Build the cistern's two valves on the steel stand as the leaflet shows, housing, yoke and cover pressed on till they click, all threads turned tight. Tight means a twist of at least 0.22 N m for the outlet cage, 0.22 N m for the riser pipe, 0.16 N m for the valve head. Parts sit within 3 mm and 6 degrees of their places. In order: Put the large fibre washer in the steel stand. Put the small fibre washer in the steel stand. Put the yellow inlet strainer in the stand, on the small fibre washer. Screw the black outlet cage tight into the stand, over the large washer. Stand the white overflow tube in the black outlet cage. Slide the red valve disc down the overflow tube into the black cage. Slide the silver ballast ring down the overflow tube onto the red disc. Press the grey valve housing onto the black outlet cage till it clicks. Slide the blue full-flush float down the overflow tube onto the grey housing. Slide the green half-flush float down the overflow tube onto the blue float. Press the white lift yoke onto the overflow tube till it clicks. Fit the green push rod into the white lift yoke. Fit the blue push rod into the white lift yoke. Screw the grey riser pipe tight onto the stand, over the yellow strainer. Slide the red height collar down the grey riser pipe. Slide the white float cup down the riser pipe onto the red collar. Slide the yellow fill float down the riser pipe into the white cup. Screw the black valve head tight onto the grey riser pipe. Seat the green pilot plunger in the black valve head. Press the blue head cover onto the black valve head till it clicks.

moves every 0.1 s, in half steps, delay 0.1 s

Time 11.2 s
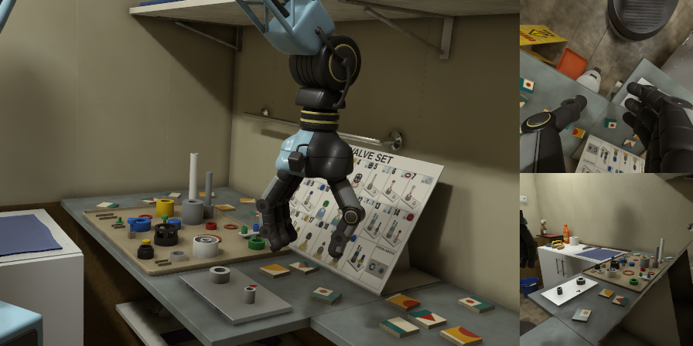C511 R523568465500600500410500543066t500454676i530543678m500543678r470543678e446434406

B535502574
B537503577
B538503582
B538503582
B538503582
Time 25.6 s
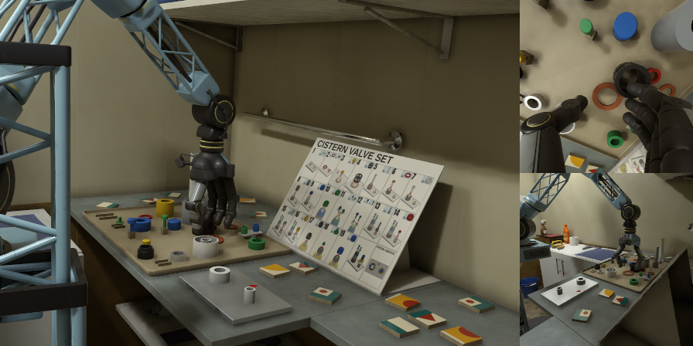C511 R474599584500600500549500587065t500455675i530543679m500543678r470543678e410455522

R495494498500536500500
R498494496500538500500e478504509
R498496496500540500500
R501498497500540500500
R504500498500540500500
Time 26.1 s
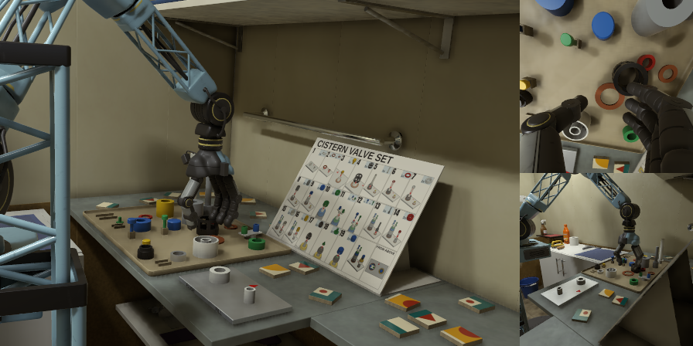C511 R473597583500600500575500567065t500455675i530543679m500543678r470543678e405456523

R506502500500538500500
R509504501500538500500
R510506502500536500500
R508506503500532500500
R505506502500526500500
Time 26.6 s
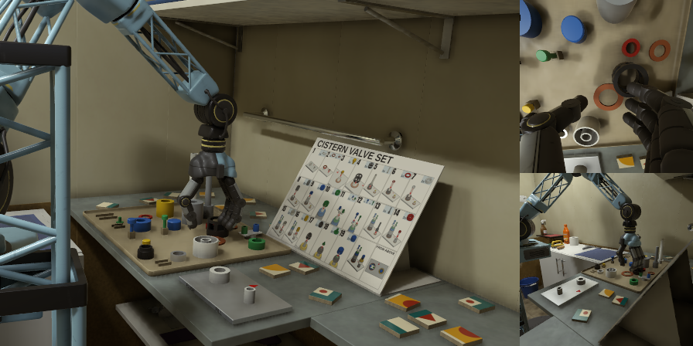C511 R475598583500600500592500538065t500455675i530543679m500543678r470543678e403458526

R505504502500520500500
R504502500500514500500
R503502501500508500500
hold
hold
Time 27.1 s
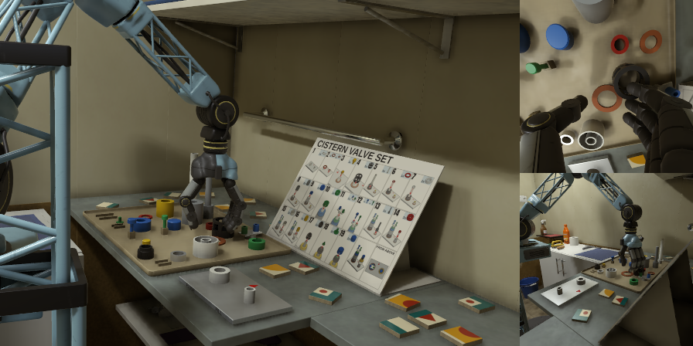C511 R476599584500600500597500525065t500455675i530543679m500543678r470543678e402460528

Ri500501499
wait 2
R502504495500502500500
R504508490
R506514484
R506518484500502500500
R504522490
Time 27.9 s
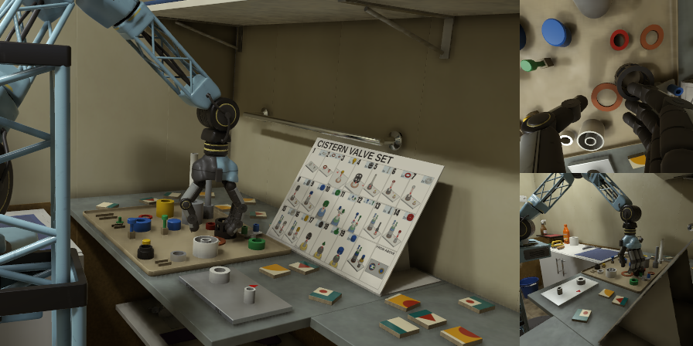C511 R476601582500600500597500524065t500455675i530544678m500543678r470543678e403460529

R501524497
R500520500
R500514500i500500501
hold
hold
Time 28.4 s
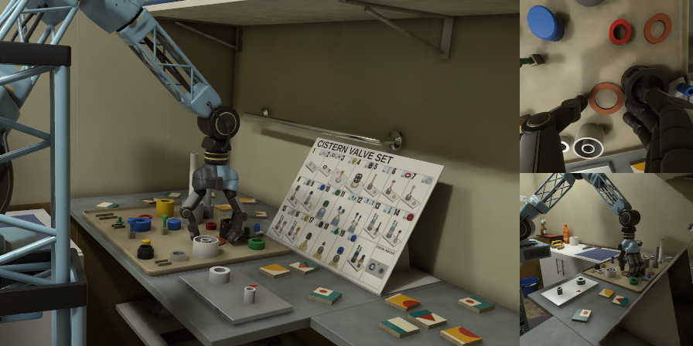C511 R477605581500600500597500524065t500455675i530544678m500544678r470543678e404462530

R500502500498500501500
hold
Ri500499500
Rt500503501m500496500r500497500
Rt500507501m500493500r500493500
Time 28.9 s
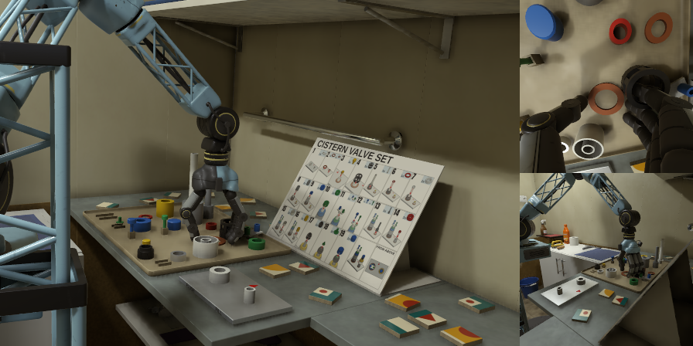C511 R477606581500600500597500524065t500455675i530544678m500544678r470543678e404462530

Rt500510500m500490500r500490500
Rt500511500m500488500r500489500
Rt500512500m500488500r500488500
Rt500506500i500501500m500488500r500495500
Rt500500499i500498499m500500499r500502500
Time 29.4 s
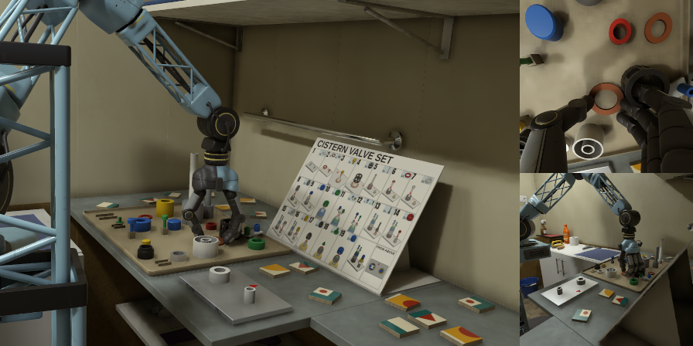C511 R477606581500600500597500524042t500468676i530543679m500533679r470529678e404462530

Rt500501499i500496499m500501499r500503500
Rm500501499
Rt500505499i500493500m500498500r500497500
Rr500497499
hold
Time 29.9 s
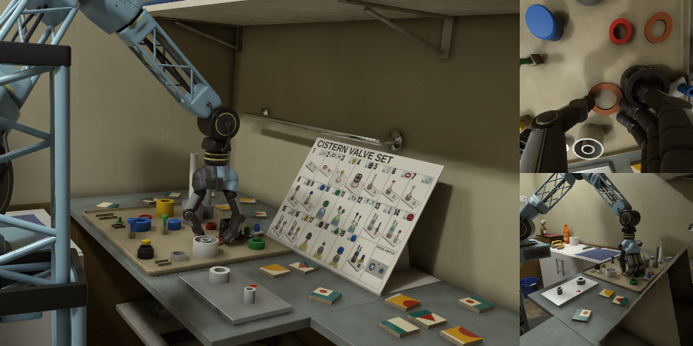C511 R477606581500600500597500523040t500468675i530541678m500532678r470530678e404463530

hold
hold
R499496498i500496499
R499486498
R502472495500498500500t500504499i500495499m500497499r500499500
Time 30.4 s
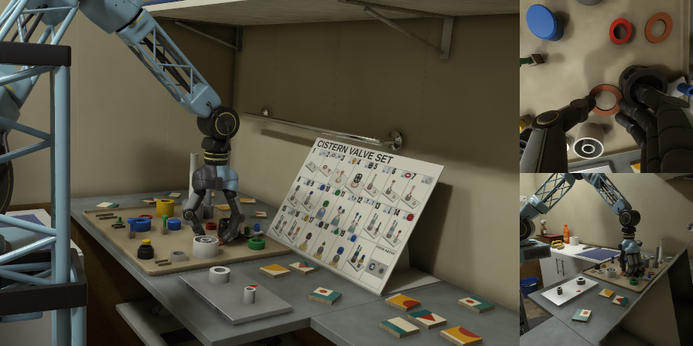C511 R477605581500600500597500524038t500470675i530539678m500531678r470528677e404462530

R505460487500494500500
R510450468500484500500
R517448447500474500500
R524452432501466502500
R524462423499464503500
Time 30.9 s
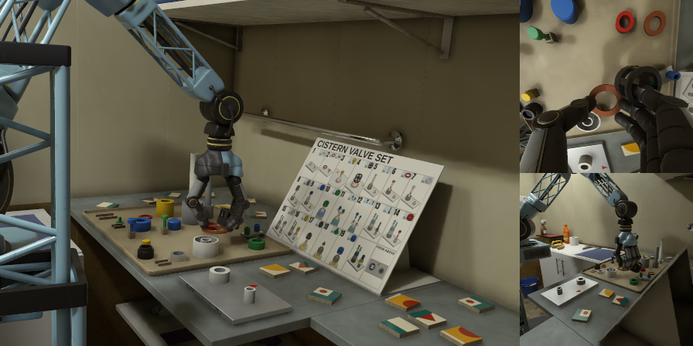C511 R479596575501600500594499533038t500470675i530535677m500532678r470527677e404455523

R525474420498462501500e520464448
R524484418498462501500e519470453
R524492416498462501500
R526498416500464500500
R524502416500464500500
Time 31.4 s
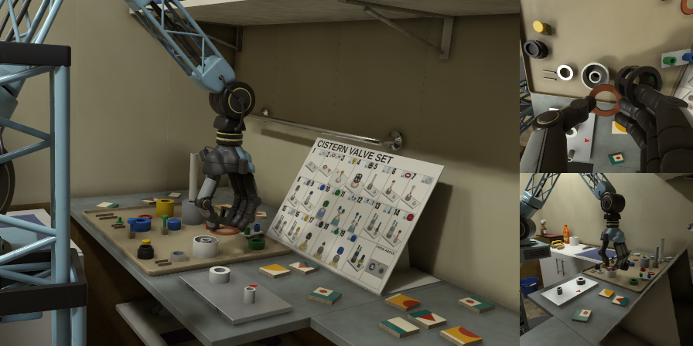C511 R486589552500600500576500565038t500471675i530535677m500532678r470527677e410446509

R522504417500462500500
R524506416498462501500
R524508416498462501500
R524510416500464500500
R523512419500464500500
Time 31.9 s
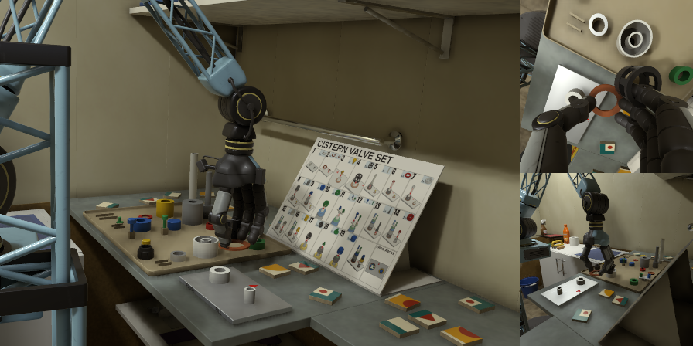C511 R492591531500600500550500586038t500471675i530535677m500532678r470527677e418441497

R520514424500468500500
R516518435500470500500
R513518447500476500500
R508514458500482500500
R506510472499488498500
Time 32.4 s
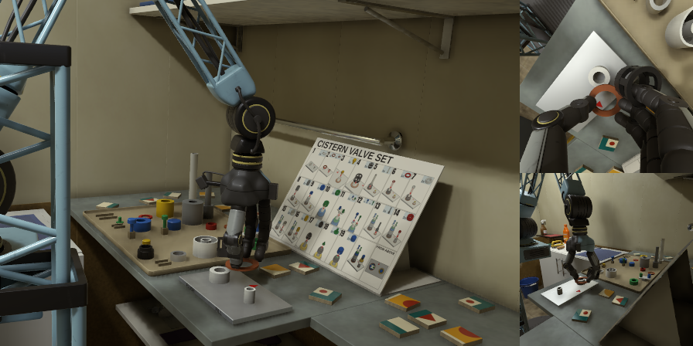C511 R497595515500600500526500597038t500471675i530535677m500532678r470527677e426439489

R503504486
R501502493498496501500
hold
hold
R500500500
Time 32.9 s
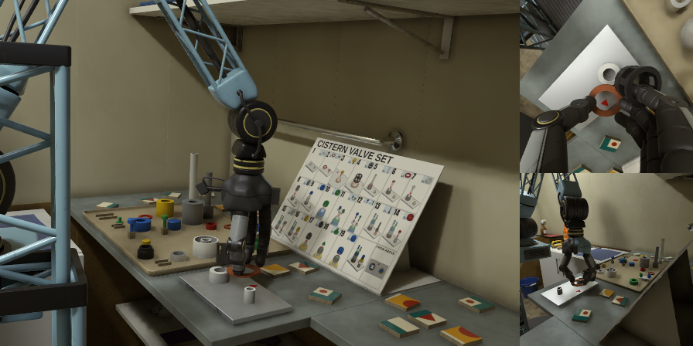C511 R498597511500600500521500598038t500471675i530535677m500532678r470527677e427439488

hold
hold
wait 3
R494500502
R486500504
R473498509
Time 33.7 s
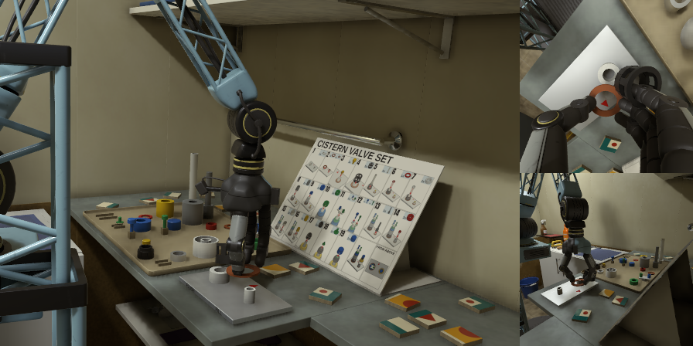C511 R497597512500600499521501598038t500471675i530535677m500532678r470527677e427439488

R463498511501500502500
R458500513
R460500512501500502500
R468502511501500502500
R477504507
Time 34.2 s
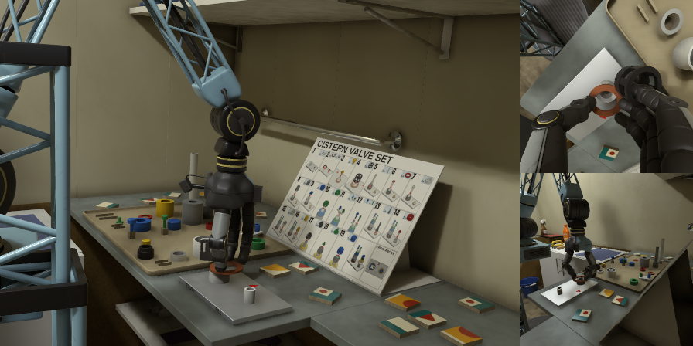C511 R488597514499600500521500598038t500471675i530535677m500532678r470527677e423437487

R489506505
R496506502
R499506498
R499508498
R500506500
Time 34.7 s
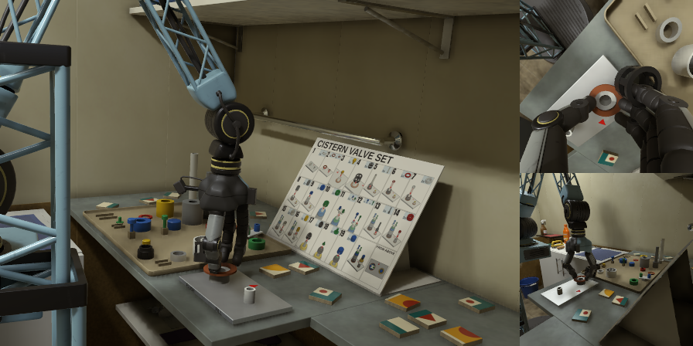C511 R486598515498600500521500598038t500471675i530535677m500532678r470527677e422437487

R500504500
R500502500
hold
hold
hold
R500504500
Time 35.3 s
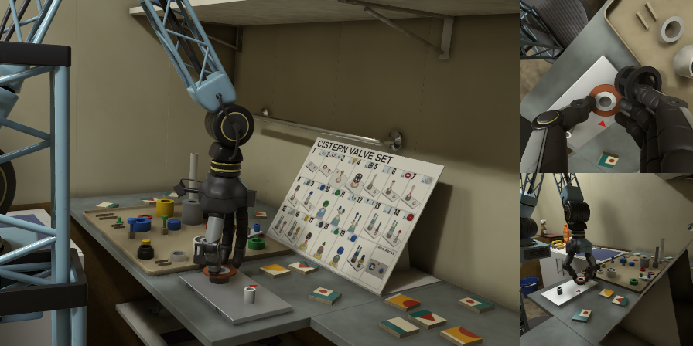C511 R486599515498600500521500598038t500471675i530535677m500532678r470527677e423438488

R500506500
hold
hold
hold
Rt500502499i500500501m500498499r500501500
Rt500495500i500503500m500503500r500506501
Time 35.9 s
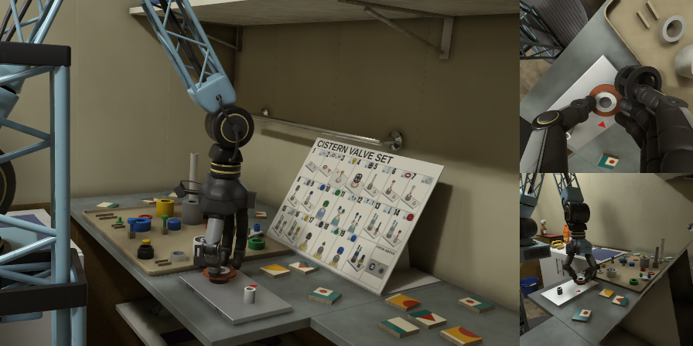C511 R486600515498600500521500598038t500471675i530535677m500532678r470527677e424438489

Rt500488501i500505500m500508500r500512501
R500500500t500486501i500506500m500510500r500513501
Rm500510500
Ri500503500m500507500
Ri500502500m500505500
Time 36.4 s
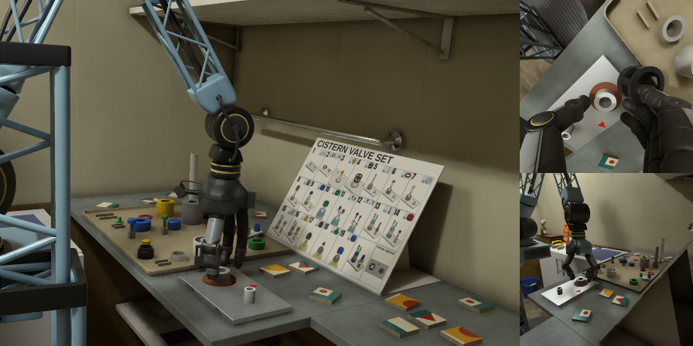C511 R486600515498600500521500598058t500459676i530541678m500540678r470540678e424438489

hold
Rm500502501
hold
Ri500499500m500500501
Rm500498500
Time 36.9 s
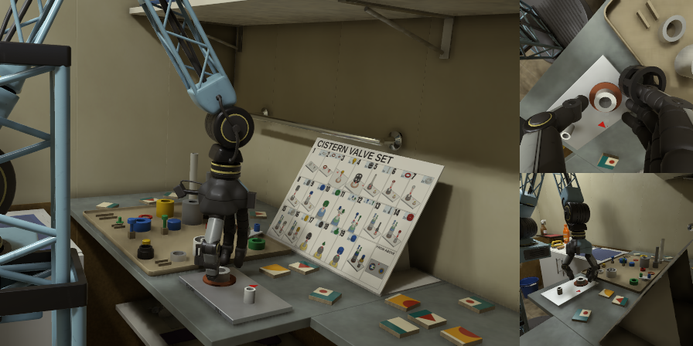C511 R486600515498600500521500598065t500457676i530543678m500545678r470541678e424438489

hold
Ri500498500m500498499
R500496500t500503500i500497500m500497500r500497500
R500488500t500506500i500494500m500494500r500494500
R500476504500498500500t500509500i500491500m500492500r500490500
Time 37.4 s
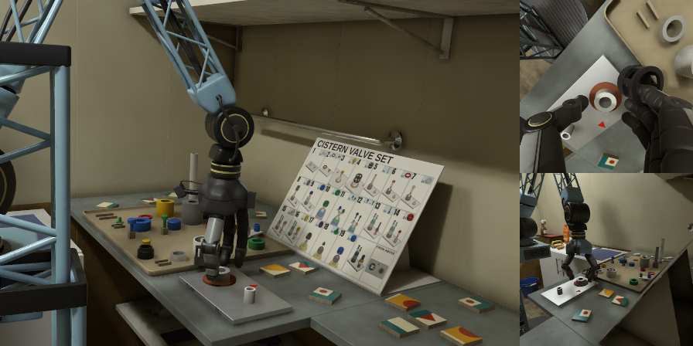C511 R486600515498600500521500598062t500457676i530542678m500542678r470541678e424438488

R499466518500492500500t500511500i500489500m500490500r500489500
R499464535500482500500t500512500i500488500m500489500r500488500
R499470555500474500500t500510500i500489500m500489500r500495500
R498480568500468500500t500505500i500495500m500495500r500495500
R498488579500464500500t500501500i500499500m500499500r500499500
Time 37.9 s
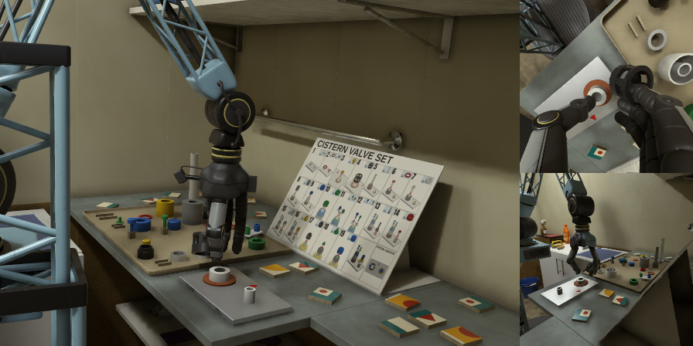C511 R486593520499600500513500599037t500469676i530529678m500529678r470527678e420436486

R499490581500460500500t500503499i500498499m500499499r500496499
R499492581500460500500t500506498i500497499m500497499r500496499
R496492580500462500500r500496499e500514532
R497492581502462499500e500516532
R497492581502462499500t500503500i500498500r500498500
